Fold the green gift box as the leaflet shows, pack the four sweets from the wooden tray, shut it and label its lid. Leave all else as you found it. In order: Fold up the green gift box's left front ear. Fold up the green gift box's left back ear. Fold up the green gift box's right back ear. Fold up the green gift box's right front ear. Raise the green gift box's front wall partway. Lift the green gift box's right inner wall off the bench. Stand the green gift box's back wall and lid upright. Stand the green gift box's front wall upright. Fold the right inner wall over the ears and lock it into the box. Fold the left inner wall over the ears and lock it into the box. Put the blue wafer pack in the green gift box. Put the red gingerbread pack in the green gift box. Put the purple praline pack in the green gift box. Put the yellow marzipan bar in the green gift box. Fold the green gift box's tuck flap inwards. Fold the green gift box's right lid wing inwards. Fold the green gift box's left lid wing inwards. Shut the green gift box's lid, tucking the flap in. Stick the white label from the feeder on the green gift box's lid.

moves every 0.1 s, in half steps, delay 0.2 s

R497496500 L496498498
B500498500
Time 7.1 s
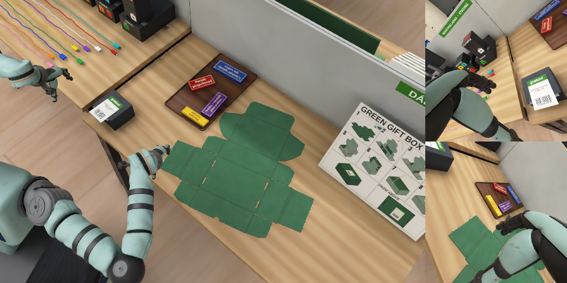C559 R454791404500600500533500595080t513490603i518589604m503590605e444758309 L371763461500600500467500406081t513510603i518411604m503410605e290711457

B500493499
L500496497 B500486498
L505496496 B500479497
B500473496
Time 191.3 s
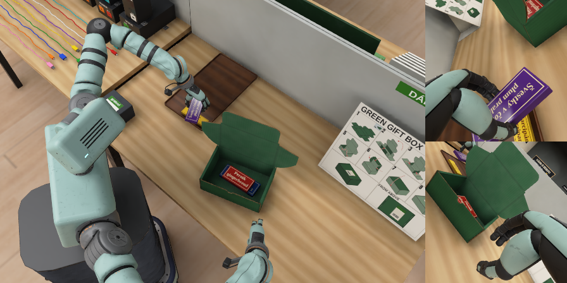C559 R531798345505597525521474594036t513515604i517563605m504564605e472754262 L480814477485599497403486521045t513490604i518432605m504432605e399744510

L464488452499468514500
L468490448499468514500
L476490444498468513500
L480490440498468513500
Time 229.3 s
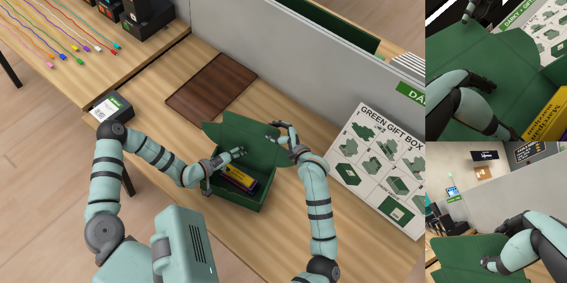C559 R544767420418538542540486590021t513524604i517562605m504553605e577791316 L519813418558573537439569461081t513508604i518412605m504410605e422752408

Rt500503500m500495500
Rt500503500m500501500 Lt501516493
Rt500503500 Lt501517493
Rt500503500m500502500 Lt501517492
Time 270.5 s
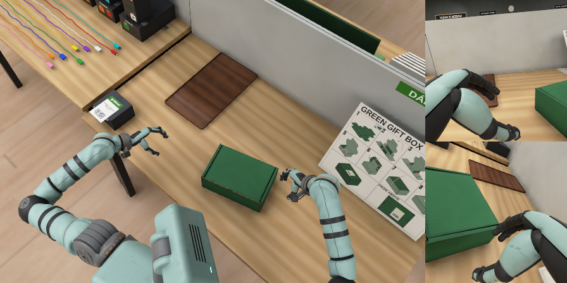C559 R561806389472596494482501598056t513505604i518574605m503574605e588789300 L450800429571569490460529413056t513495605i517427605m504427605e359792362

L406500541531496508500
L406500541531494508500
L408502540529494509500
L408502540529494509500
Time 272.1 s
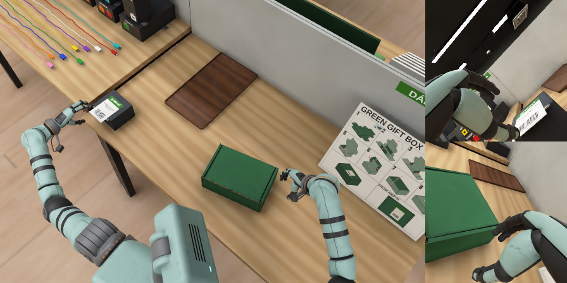C559 R561807389472596494482501598056t513505604i518574605m503574605e588789300 L377809467553564555456577454056t513495605i517427605m504427605e372807369

L500498497501500502500
hold
Lt500501500m500501500
L505510503t500497500i500504500m500505500
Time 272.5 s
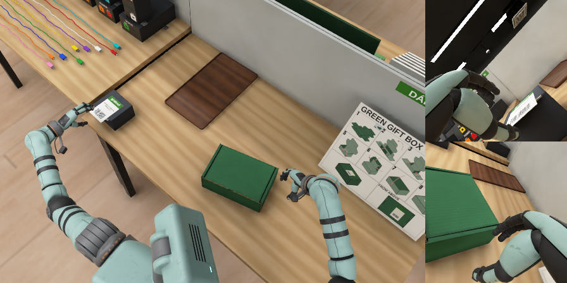C559 R561806389472596494482501598056t513505604i518574605m503574605e588789300 L378813468553564556456577454056t513495605i517427605m504427605e374808369

L510528512
L516532518i500504500m500505500
L519524518t500497500i500505500m500505500
L517512514t500497500m500505500
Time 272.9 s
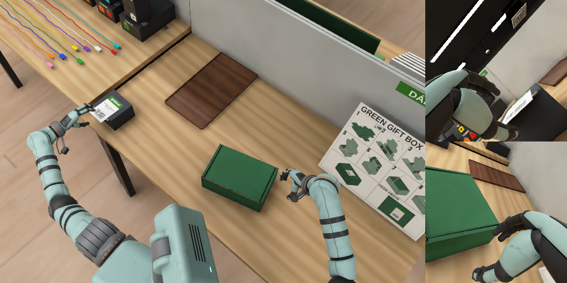C559 R561806389472596494482501598056t513505604i518574605m503574605e588789300 L379816469553564556456577454051t513493605i517430605m504430605e375808371

L515502511t500497500i500505500m500505500
L508496506t500496500i500505500m500505500
Li500505500m500505500
Lt500496500i500506500m500505500
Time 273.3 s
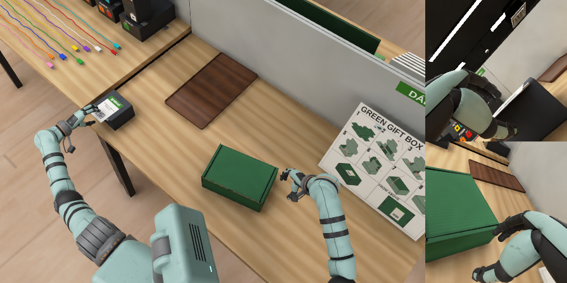C559 R561807389472596494482501598056t513505604i518574605m503574605e588789300 L382820473553564556456577454043t513490605i517434605m504436605e379808375

Lt500495500i500506500m500505500
Lt500495500i500506500m500505500
Lt500495500i500506500m500505500
Lt500494500i500506500m500505500
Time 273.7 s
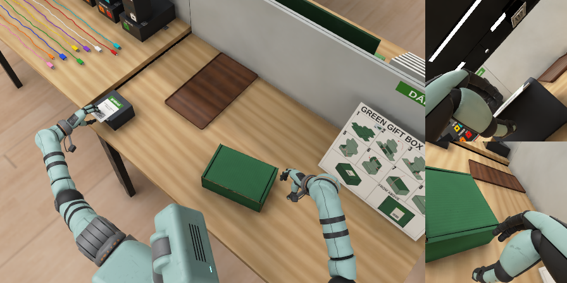C559 R561807389472596494482501598056t513505604i518574605m503574605e588789300 L383820474553564556456577454032t513486605i517441606m504442605e379807375

Lt500494500i500506500m500506500
Lt500494500i500506500m500506500
Lt500494500i500506500m500506500
Lt500493500i500506500m500506500
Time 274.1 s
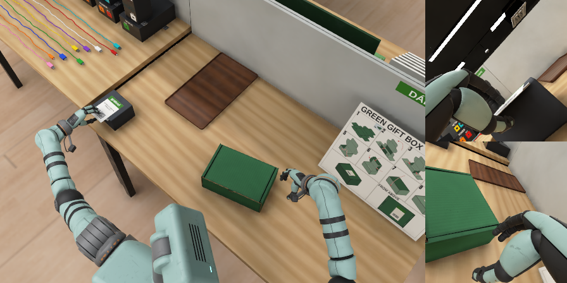C559 R561807389472596494482501598056t513505604i518574605m503574605e588789300 L383820474553564556456577454019t513480605i517448606m504448606e379807375

Lt499493499i500507499m500502499
Lt499493499i500502499m500500499
L502498499t500494500
Lt501495499i500506498m500503499
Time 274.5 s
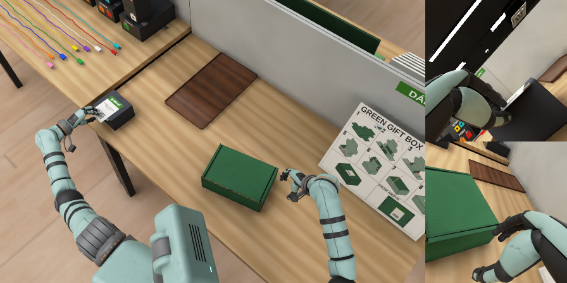C559 R561807389472596494482501598056t513505604i518574605m503574605e588789300 L383820474553564556456577454006t513472605i517454606m504453606e379807375

Lt501492497i500510497m500505498
L499490496t501491496i499511497m500506498
L495482491t501490496m500506498
L487468482t501491497i499511496
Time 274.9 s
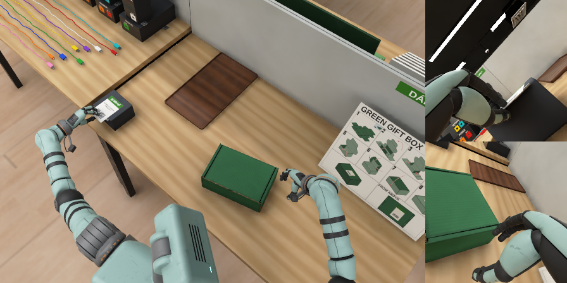C559 R561807389472596494482501598056t513505604i518574605m503574605e588789301 L383820474553564556456577454004t513470605i518455606m504453605e379807376

L477450470t501491497i499512495m500505498
L475430468
L486420481500502500500t501490496
L501416486t502488495i499510495m500504498
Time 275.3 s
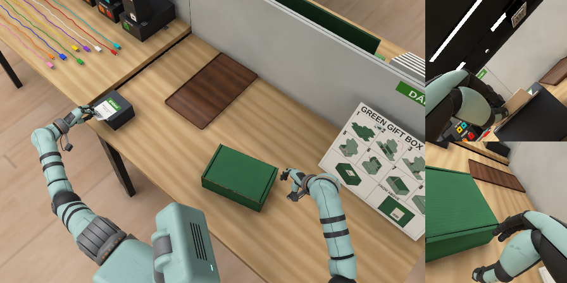C559 R561807389472596494482501598056t513505604i518574605m503574605e588789300 L380814471553564556456577453000t513466603i518458605m504456605e375807372

L517414486500500500500
R500498506500490494500 L544434475500496500500t502486495i500512495m500505498
R493496514502478487500 L575462461502496499500t503485494
R489498518501472483500 L591482456502496499500
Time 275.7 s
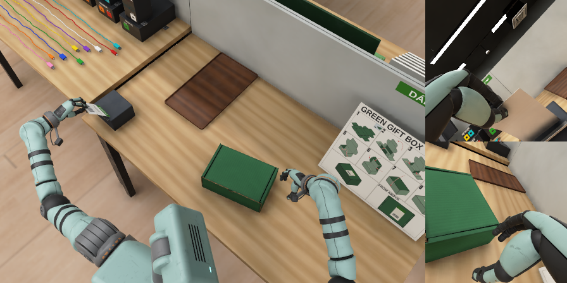C559 R561807389472596494481501598056t513505604i518574605m503574605e588789302 L381795467552565555455576453000t512466603i515458605m503457604e369804367

R487498519501470483500 L597492456502496499500i502513494
R489498520501470483500 L600496456502496499500
R490498519501470483500 L601496455502496499500
R489498518501470483500 L601496455502496499500
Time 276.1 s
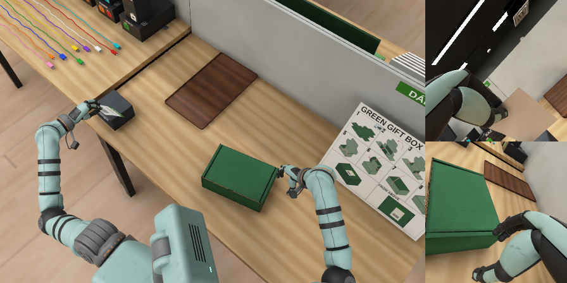C559 R559807393484598490463503593056t513505604i518574605m503574605e585787308 L398791459550565557457576451000t512466603i515459605m503458604e369811359

R489496518501470483500 L600496456499496498500
R490498519501470483500 L601496458499496498500
R490498519501470483500 L599494459500496500500e538532507
R492498512501478486500 L600494463502496499500e561546516
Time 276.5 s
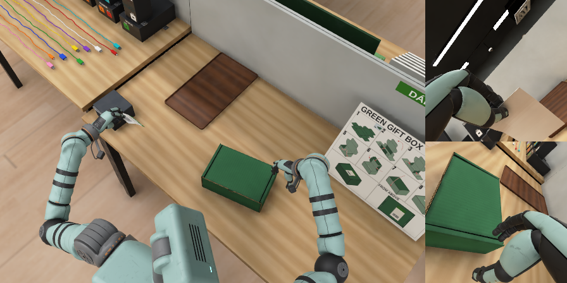C559 R557807398499599489443509582056t513505604i518574605m503574605e581783316 L420791450548565560459576450000t513466603i517459605m503458605e369815352

L603494466502496499500e576548521
L603494469500494500500e586546526
L603494472500494500500e596542525
L603494472500496500500e603538522
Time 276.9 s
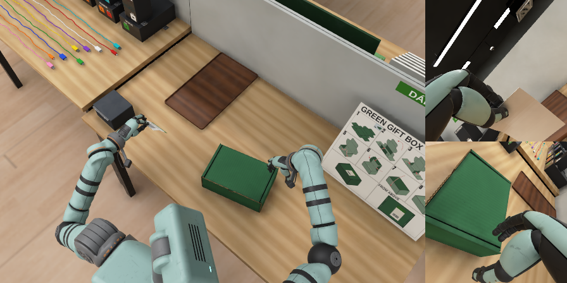C559 R556807401510599490432514572056t513505604i518574605m503574605e577781321 L445791442545564562462577448000t513466603i517459605m503458605e386826356

L601494470500496500500t501485494e608532515
L599494465500496500500e609528504
L597494459500494500500
L593494451500494500500e596514486
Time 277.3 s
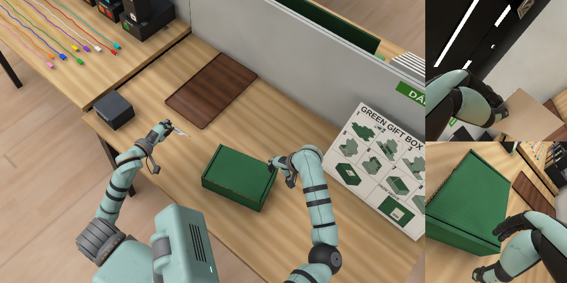C559 R556807401510599490432514572056t513505604i518574605m503574605e577781321 L465791437543564564464577447000t513466603i517459605m503458605e404832359

L592494444500496500500e566504493
L589496441500496500500e542496506
L586496441500496500500e536492517
L586496444500496500500e539488524
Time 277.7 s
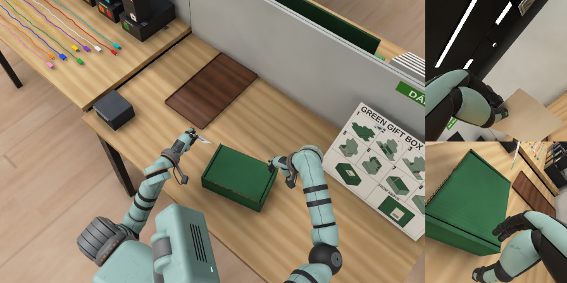C559 R556807401510599490432514572056t513505604i518574605m503574605e577781321 L486790427540564565467577445000t512466603i517459605m503457605e424836356

L589496447498496501500e546482532
L593494449500496500500e554474538
L594494453500494500500e558468540
L585504461500496500500e551468535
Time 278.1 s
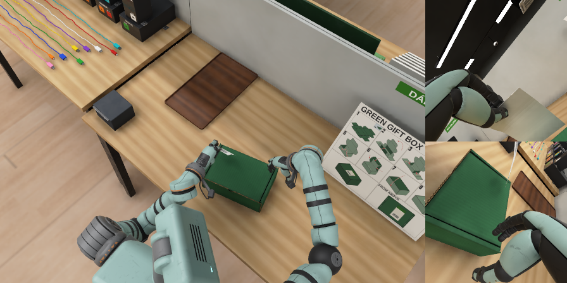C559 R556807401510599490432514572056t513505604i518574605m503574605e577781321 L508789414537564567469576443000t512466603i517459605m503457605e436832363

L570516468500498500500e536474530
L541514480e520484520
L513504494e506492510
Le500496506
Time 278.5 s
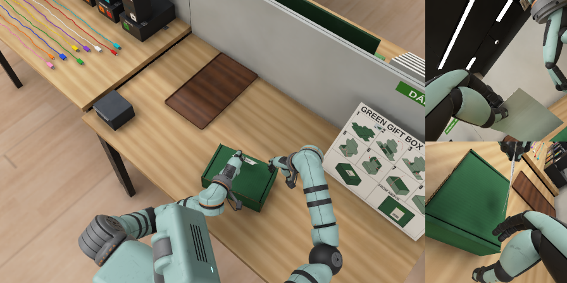C559 R556807401510599490432514572056t513505604i518574605m503574605e577781321 L525791407534564569471577443000t512466603i517459605m503457605e444827368

hold
hold
L499496498
hold
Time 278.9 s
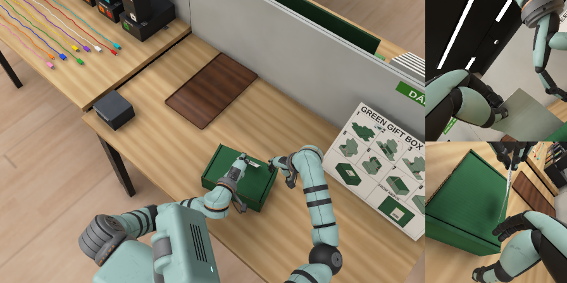C559 R556807401510599490432514572056t513505604i518574605m503574605e577781321 L527792406534564569471577443000t512466603i517459605m503457605e445826369

L497496500
hold
hold
L498510501499494498500e497496505
L497524503499488498500e494496508
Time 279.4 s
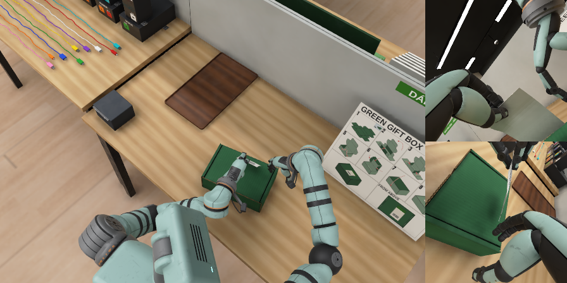C559 R556807401510599490432514572056t513505604i518574605m503574605e577781321 L526792406534564568471577443000t512466603i517459605m503457605e445826369

L492526494e490504501
L490526482500496500500e485512492
L488526476t501485494
L486524475
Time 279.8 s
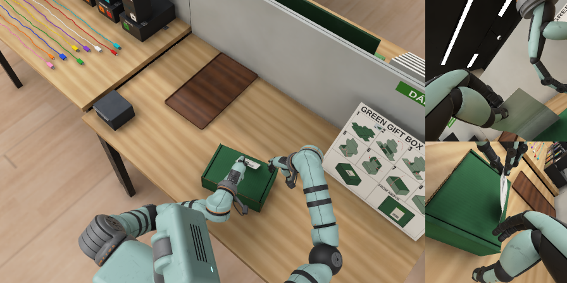C559 R556807401510599490432514572056t513505604i518574605m503574605e577781321 L525797406531564570474577441000t512466604i517459605m503457605e443826369

L489526478
R491498502 L490528479
R456504520 L490530482
R421510537 L490530485
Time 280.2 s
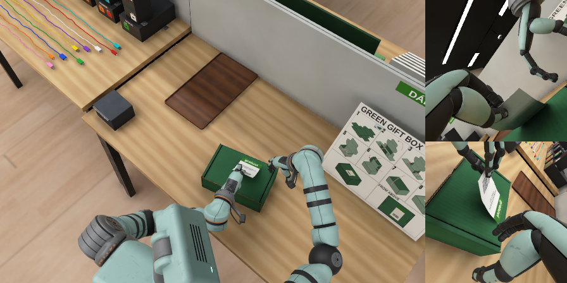C559 R555807401510599490432514572056t513505604i518574605m503574605e577781321 L523804400530564570475577441000t512466603i517459605m503457605e439830365

R413518541 L488532486
R427524532 L491530487e482504497
R455528518501498502500 L495516491e490500504
R480528504 Le497500503
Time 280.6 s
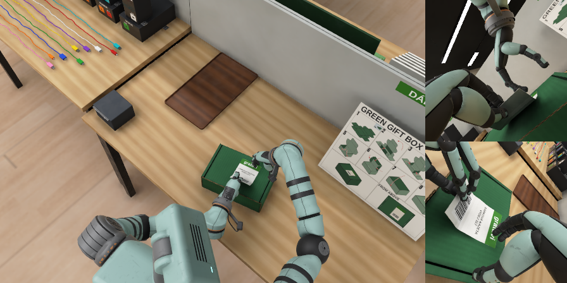C559 R541811409510599489432515572056t513505604i518574605m503574605e569781328 L521811398530564570475577441000t512466603i517459605m503457605e435832362

R495518497
R499516496
hold
Ri501504501m501503501
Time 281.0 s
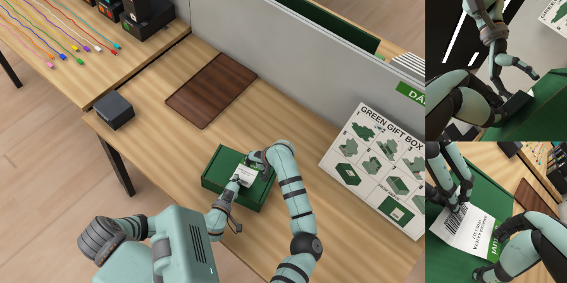C559 R537814410508599492432512572053t513505604i517571605m503572605e565783330 L521813397530564570475577441000t512466604i517459605m503457605e434832363

Lt501489496i500510496m501503498
Ri502505501m501504501 Lt500496499i500503499m500501500
Ri502506500 Lt500501500i500499500m500499500
Ri502507500m500504500 Lt500501500
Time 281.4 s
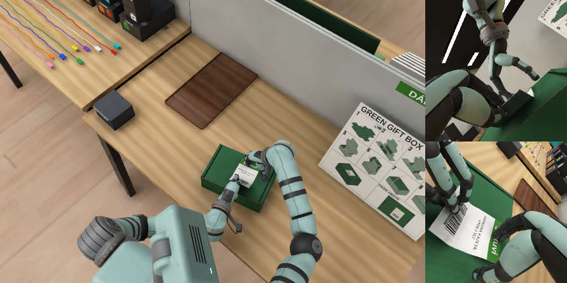C559 R536814410508599492432511572053t513505604i517570605m504572605e565783330 L521813397530564570475577441000t512467604i519459605m503457605e434832363

Ri503507500 Lt500502500i499498500m500498500
Ri503507500m500504501 Lt500502500i500497500m500497500
Ri503508500m500504501 Lt501506500i499492500m500492500
Lt501507500i500491500
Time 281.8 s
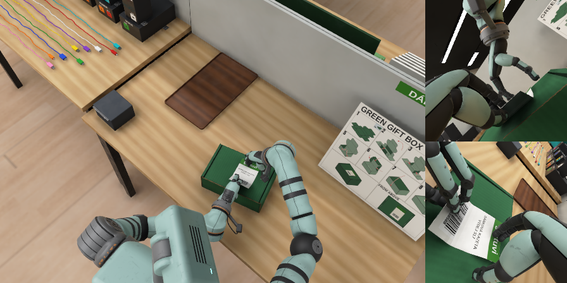C559 R537814410508599492432511572054t513505604i517571605m504573605e565783330 L521813397530564570475577441001t511470604i517457605m503455605e434832363

Ri503508500m499504501 Lt502507500m500494500
Ri503509500 Lt502506500
Lt503504500
Ri503509500
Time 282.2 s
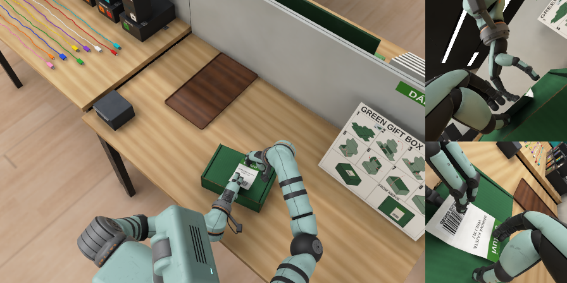C559 R537814410508599492432511572054t513505604i517572605m504573605e565783330 L521813397530564570475577441016t511476604i517449605m503448605e434832363

hold
hold
L497498497t503500500
L489496481t503499500
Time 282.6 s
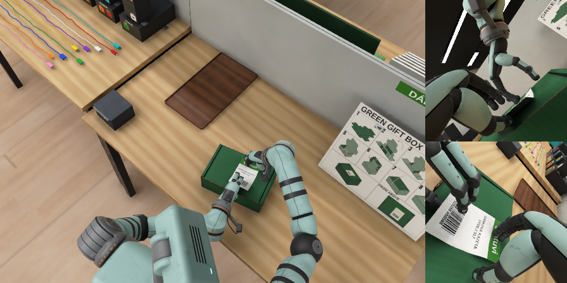C559 R537814410508599492432511572056t513505604i518574606m504574605e565783330 L521812397530564570475577441019t512479604i517448605m503447605e434832363

L477492467498504501500t501498500
L468484485491514505500t499496500
L465474512482522510500t498496500
L463468527479528513500e465484539
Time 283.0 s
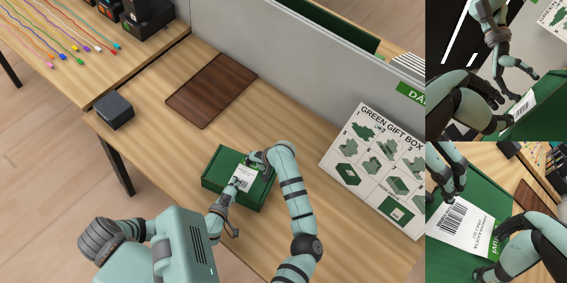C559 R537814410507599492432511572056t513505604i518574606m504575605e565783330 L518811392532566568472576441018t515478604i517448605m503447605e432834361

R497514500i502506499m499502501 L459466538481528511500e458476549
R496508498 L449468557488522508500e444470554
R496500495 L439470574493514504500e427462556
R493490485i501503499 L434472583496508501500
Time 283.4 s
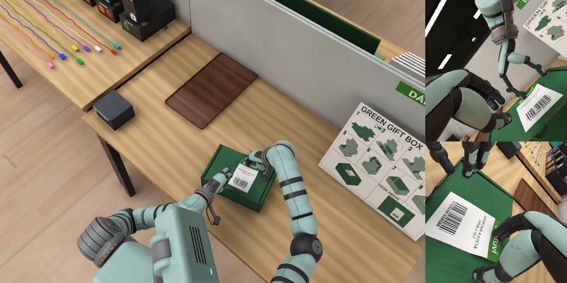C559 R536814410508599492432511572057t513505604i519577605m503574605e565783330 L508805400538577550453563439015t513475604i517448605m503447605e420829371

R486484472i499496500 L436472585498506501500
R486490465i498494500m501500499 L436474582501504502500
R488502468i498495501m501498499 L436472582500504500500
R493514480 L436474585500504500500e418434521
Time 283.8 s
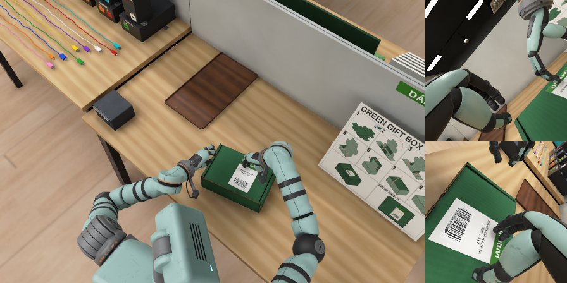C559 R534812407509599491432513572059t513505604i519578605m503576606e567783329 L496800417540579547449561440015t513475604i517448605m503447605e406821379

R499518493 L440478581502504499500
R502508499m500499500 L462486548
R502500496 L489494515
R497490484
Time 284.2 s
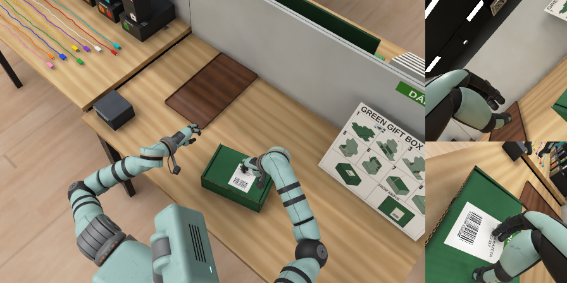C559 R533814404509599491432513572056t513505604i518573605m503574605e569786326 L482795435542579545447562442015t513475604i517448605m503447605e388807383

R491482474
R487490469 L500496494
R487504469
R491512481
